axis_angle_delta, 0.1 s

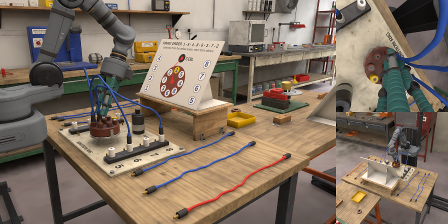R 367 -20 149, -43 -9 -90, -88 -18 44, 20. Base. Camera -46 -970 446, 58 76 -29, 79 -61 -1

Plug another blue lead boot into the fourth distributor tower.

position: 0.0 0.0 -0.6; rotation: -0.51 -0.83 0.23 0.1; gripper: 0.0
